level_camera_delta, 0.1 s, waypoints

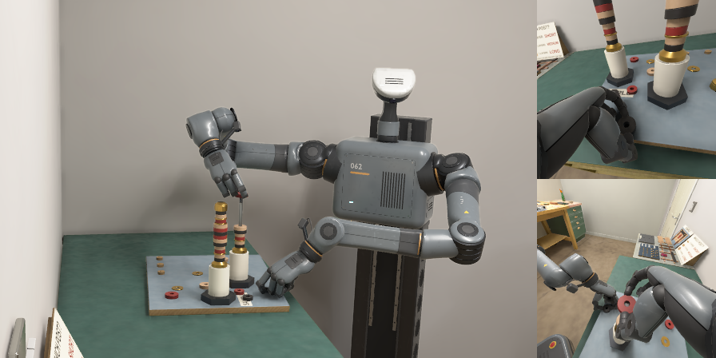R -55 393 1841, 46 88 13, 13 8 -99, 16, tips 17 23 108, 26 68 110, 6 44 65, -13 42 58. L 41 632 1782, -22 90 37, 78 -7 62, 16, tips 17 -23 108, 26 -68 109, 6 -44 66, -13 -42 58. Camera 648, 1 18 98, 100 -4 0

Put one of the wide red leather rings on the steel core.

R500535500500500500486t501502499i499495498m500500500r500500500 L500500500501499500485t500497499i500505498m500500499r500500500
